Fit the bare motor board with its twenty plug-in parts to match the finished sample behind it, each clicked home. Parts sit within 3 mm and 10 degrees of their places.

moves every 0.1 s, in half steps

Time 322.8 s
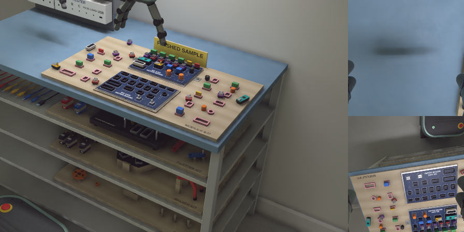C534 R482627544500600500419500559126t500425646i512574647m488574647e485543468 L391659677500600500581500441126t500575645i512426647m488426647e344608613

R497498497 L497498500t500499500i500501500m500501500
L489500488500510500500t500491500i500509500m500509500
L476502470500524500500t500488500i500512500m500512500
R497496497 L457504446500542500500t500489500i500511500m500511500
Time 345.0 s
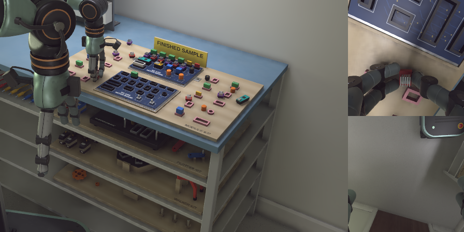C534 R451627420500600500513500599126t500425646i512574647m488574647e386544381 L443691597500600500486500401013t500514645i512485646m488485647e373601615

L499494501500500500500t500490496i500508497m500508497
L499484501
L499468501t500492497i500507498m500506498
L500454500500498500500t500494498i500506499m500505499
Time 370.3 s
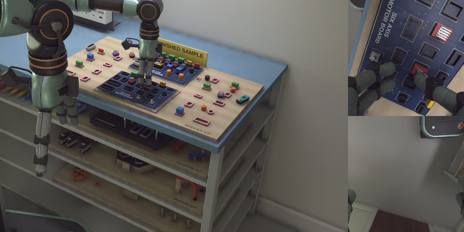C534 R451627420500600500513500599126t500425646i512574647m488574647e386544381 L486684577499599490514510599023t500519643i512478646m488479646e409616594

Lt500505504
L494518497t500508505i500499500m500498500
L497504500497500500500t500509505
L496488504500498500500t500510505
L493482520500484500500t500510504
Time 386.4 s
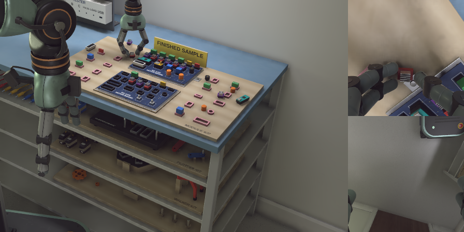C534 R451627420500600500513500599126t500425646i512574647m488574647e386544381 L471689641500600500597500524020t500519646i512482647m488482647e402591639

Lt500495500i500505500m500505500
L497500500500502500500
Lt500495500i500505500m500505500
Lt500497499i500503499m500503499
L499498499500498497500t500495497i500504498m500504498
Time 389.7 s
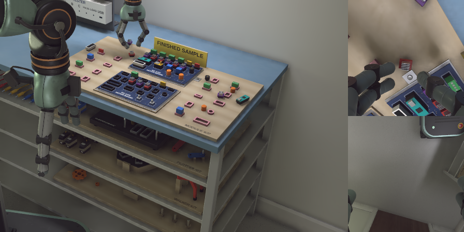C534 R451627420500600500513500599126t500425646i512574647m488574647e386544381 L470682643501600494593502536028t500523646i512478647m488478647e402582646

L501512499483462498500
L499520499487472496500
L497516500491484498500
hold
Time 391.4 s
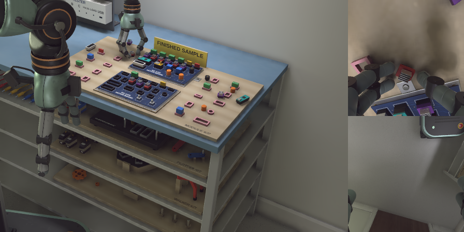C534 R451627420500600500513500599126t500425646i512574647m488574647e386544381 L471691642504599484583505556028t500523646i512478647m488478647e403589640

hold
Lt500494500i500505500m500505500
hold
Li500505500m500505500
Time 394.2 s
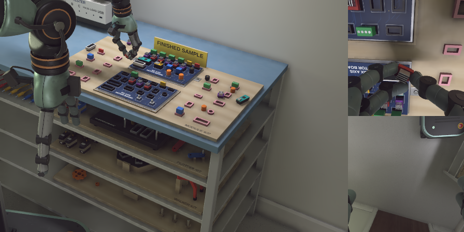C534 R451627420500600500513500599126t500425646i512574647m488574647e386544381 L469679616512599510411506546006t500513645i512482647m488496642e390594634

L498500458501404499500m500499501
L496500456500402500500t500492497i500513495m500497501
L495500458500400500500m500498501
L496502459500402500500t500494498i500512496m500497501
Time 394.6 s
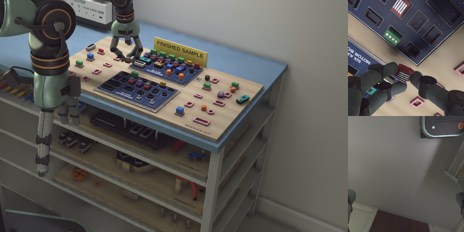C534 R451627420500600500513500599126t500425646i512574647m488574647e386544381 L468679608503599515402506479008t500513645i512482647m488494643e390605619

L495502458500402500500i500514495m500499501
L496502459500404500500t500492497
L496502459501404499500t500492497
L497502462501404499500t500493497i500513495
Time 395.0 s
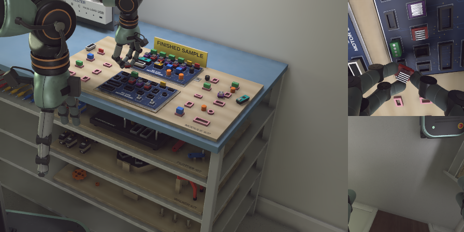C534 R451627420500600500513500599126t500425646i512574647m488574647e386544381 L467680599493599514437507423009t500514645i512482647m488493644e394612608

L495504463500410500500i500512496m500499500
L497504470500424500500t500494498i500511496
L496506478500442500500i500512496
L496512486499464499500
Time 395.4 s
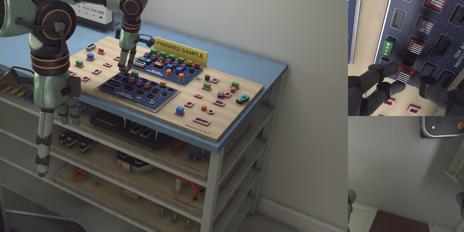C534 R451627420500600500513500599126t500425646i512574647m488574647e386544381 L467681593487599509481507402009t500514645i512483647m488492644e397614602

L497522495t500496499i500510497m500498501
L497524500t500498499i500508497m500496501
L499518501500500500500
L499510501i500507498m500497501
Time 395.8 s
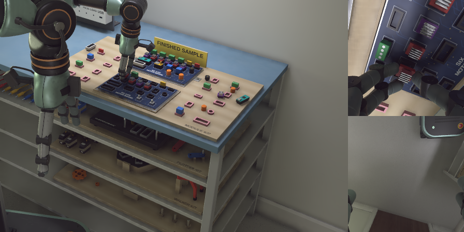C534 R451627420500600500513500599126t500425646i512574647m488574647e386544381 L467686592487599508485506401012t500516646i512484646m488489645e397614600

Lt500495498
Lt500494498i500507498m500501500
Lt500493498i500508498
Lt500494498i500508497
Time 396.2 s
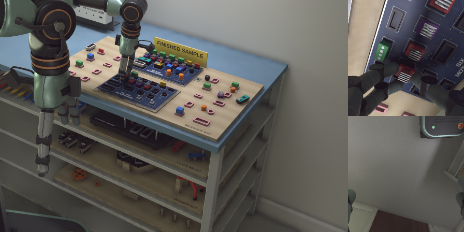C534 R451627420500600500513500599126t500425646i512574647m488574647e386544381 L467686592487599508485506401012t500515646i512483647m488489645e397615600

hold
hold
L500500503
Lt500496498
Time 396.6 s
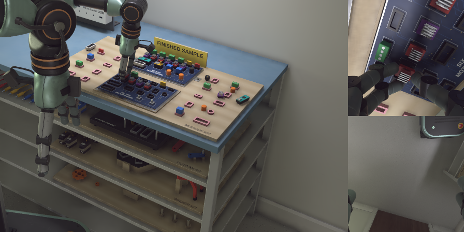C534 R451627420500600500513500599126t500425646i512574647m488574647e386544381 L467686593487599509485506401011t500515646i512483647m488489645e397615600

hold
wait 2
L496500502t500494498
L496502502500502500500i500509497
L493506502t500493498m500501499
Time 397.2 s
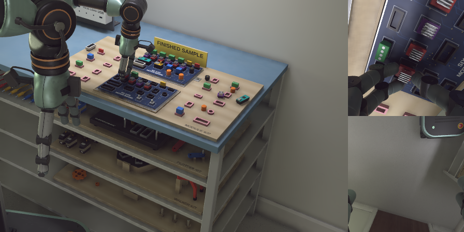C534 R451627420500600500513500599126t500425646i512574647m488574647e386544381 L467686593487599509484507402012t500515645i512483647m488489645e397614600

L493508502
L495508503t500494498m500501500
L499504501
Lt500494498
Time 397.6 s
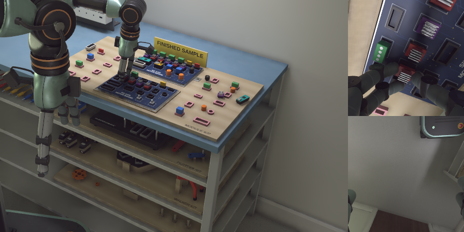C534 R451627420500600500513500599126t500425646i512574647m488574647e386544381 L466688593487599509484507402011t500515646i512483647m488490645e397614600

Lt500492497i500510496m500501499
Lt500495498i500508497m500499500
hold
Lt500496499i500506499
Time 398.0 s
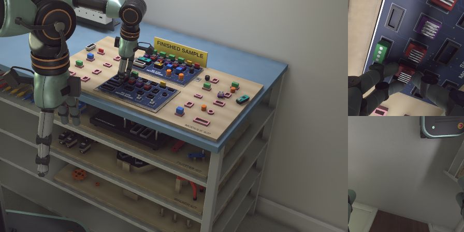C534 R451627420500600500513500599126t500425646i512574647m488574647e386544381 L466688593487599509484506402011t500515646i512483646m488490645e397615600

L499500501t500499500i500502500m500501500
L500502500t500501500i500499500m500500499
Lt500502500i500498500m500499500
L499498501t500503499i500497499m500496500
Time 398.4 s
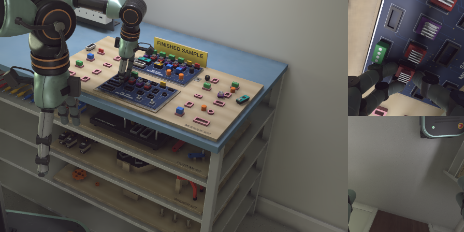C534 R451627420500600500513500599126t500425646i512574647m488574647e386544381 L466688593487599509484507402014t500517646i512481647m488490644e397615599

L499482501t500504500i500496500m500495501
L499468504501500496500t500503500m500496500
L504468514502500483500t500503500i500499500m500496501
L507480525501500472500i500501500m500496501
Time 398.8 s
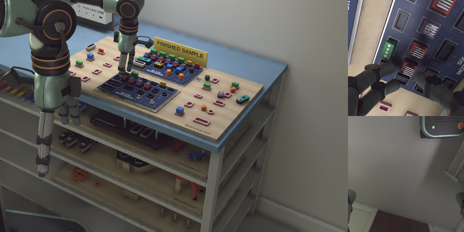C534 R451627420500600500513500599126t500425646i512574647m488574647e386544381 L467683594494599510484509402022t500521646i512479647m488485645e394614602

L507490528502500477500t500501500m500496502
L503498524505500488500m500496501
L502506515i500501500
L500512506
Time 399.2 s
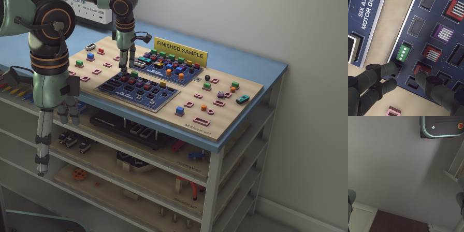C534 R451627420500600500513500599126t500425646i512574647m488574647e386544381 L468683598502599512485512402023t500521645i512480647m488481646e391611607

L499520499
L499528499
L497528503
Lt500506503
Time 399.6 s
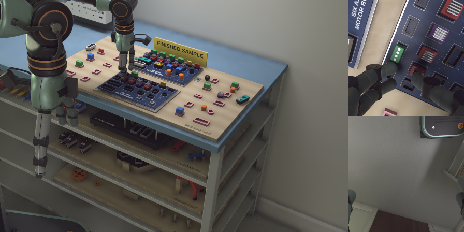C534 R450627419500600501513499599126t500425646i512574647m488574647e386544381 L468684596503599511485511402017t500515642i512480647m488480646e391612605

Lt500509504
Lt500510505
L499518510t500514506i500498500m500498500
L499504504501500501500t500515506
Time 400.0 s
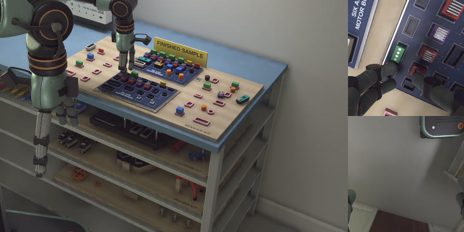C534 R450627420500600500513500599126t500425646i512574647m488574647e386544381 L468684597502599511485511402020t500516643i512479647m488480646e391611606

L499488504500500500500t500516506
L498482517500498500500t500516505
L496482540500496503500t500512503
L495484574499492504500t500498499
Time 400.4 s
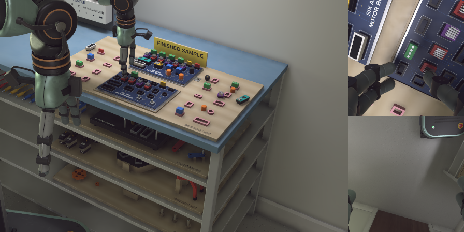C534 R452627420500600500513500599126t500425646i512574647m488574647e387544381 L468681602501599511486511402037t500532649i512478647m488478646e391609612

L495488598499490504500t500492497
L495492619499490507500t500491497
L495496625498490509500
L497496626498488509500
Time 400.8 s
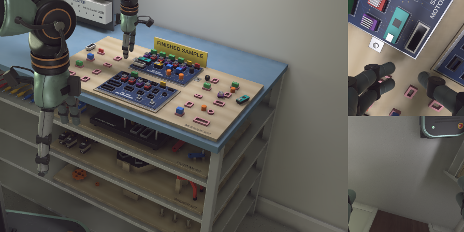C534 R451627420500600500513500599126t500425646i512574647m488574647e386544381 L467680626495599509493509401028t500524646i512478647m488478646e396595634

L495498625496488507500
L495500625496488507500
L495500625499488507500
L496504618499488507500
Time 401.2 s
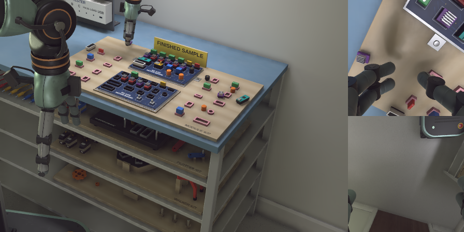C534 R451627420500600500513500599126t500425646i512574647m488574647e386544381 L466680651489599506501507400028t500523645i512478647m488478646e403583645

L497506611497490506500
L496512585499492504500
L496516561500496503500
L495520533
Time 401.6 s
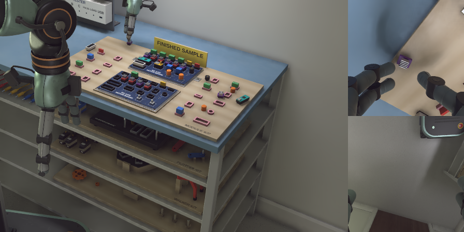C534 R451627420500600500513500599126t500425646i512574647m488574647e386544381 L466683668485599504506505400028t500523645i512478647m488478646e409583645

L496520513
L497512500
hold
hold
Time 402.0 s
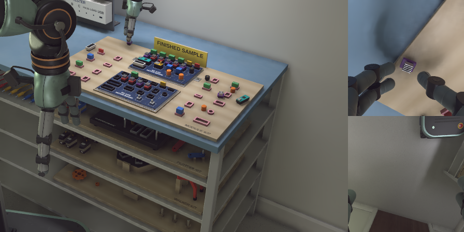C534 R451627420500600500513500599126t500425646i512574647m488574647e386544381 L465685668485599504506505400028t500523645i512478647m488478646e410586643

L497498500500498500500
hold
L499498499500500500500
hold
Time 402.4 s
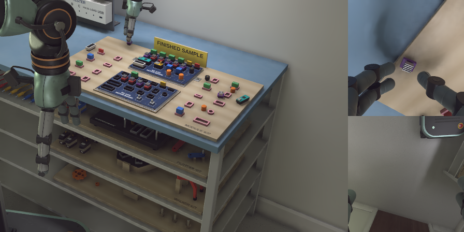C534 R451627420500600500513500599126t500425646i512574647m488574647e386544381 L465685668485599504506505400028t500523645i512478647m488478646e410586643

L499500499
L497502497
L497508497
L497514497
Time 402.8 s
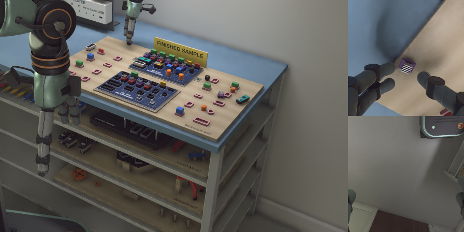C534 R451627420500600500513500599126t500425646i512574647m488574647e386544381 L465687668485599504506505400028t500523645i512478647m488478646e410587643

L499520499
L499522499
L497518500
L497512500
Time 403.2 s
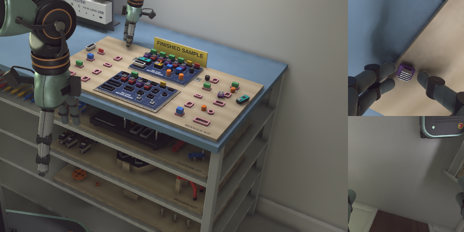C534 R451627420500600500513500599126t500425646i512574647m488574647e386544381 L465691668485599504506505400028t500523645i512478647m488478646e412590640

L499504501
L497502500
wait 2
Lt500495500i500505500m500505500
hold
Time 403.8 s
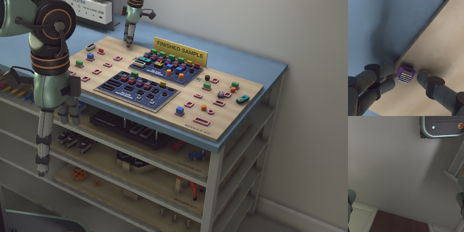C534 R451627420500600500513500599126t500425646i512574647m488574647e386544381 L465691668485599504506505400027t500523645i512479647m488479646e412591639

Li500505500
Lt500495500i500505500m500505500
L497500500500498500500i500505500m500505500
Lt500495500i500501500
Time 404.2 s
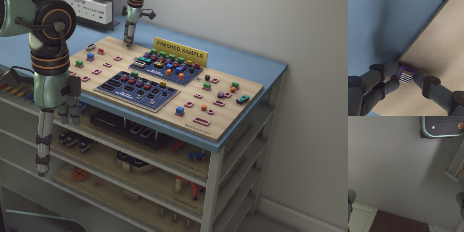C534 R451627420500600500513500599126t500425646i512574647m488574647e386544381 L465691667485599504507505400016t500518646i512484647m488485647e412591639

Lt500490496i500509496m500507497
Lt500480490i500517492m500513493
L497494500t500479489i500520491m500514493
L497484500t500483492i500519492m500508496
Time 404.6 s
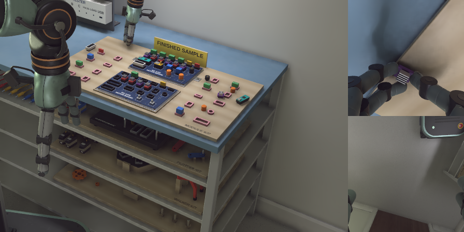C534 R451627420500600500513500599126t500425646i512574647m488574647e386544381 L465691667485599504507505400006t500512643i512482647m488497641e412590639

L499466501i500523490m500504499
L499452499i500524490m500501500
L497454479500502500500
L495464455500504500500
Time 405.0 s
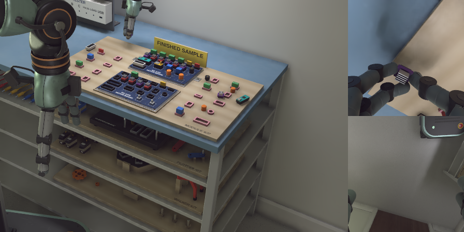C534 R451627420500600500513500599126t500425646i512574647m488574647e386544381 L465683666485599505507506400005t500512643i512482647m488498641e409584645

L492476425500508500500t500486494i500523491m500500501
L491482403500510500500t500487494
L490490386500510500500
L489494380500510500500t500488495i500521492
